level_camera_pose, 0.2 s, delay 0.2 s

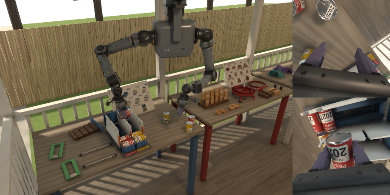R -201 835 1394, 15 99 0, -48 7 88, 53. L 239 890 1488, -21 97 -13, -39 -20 -90, 74. Base. Camera 1872, -2 44 90, 100 4 0
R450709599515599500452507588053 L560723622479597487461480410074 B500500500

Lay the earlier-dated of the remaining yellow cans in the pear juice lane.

R439712596501600500450500587042 L577736623498600499459498409074
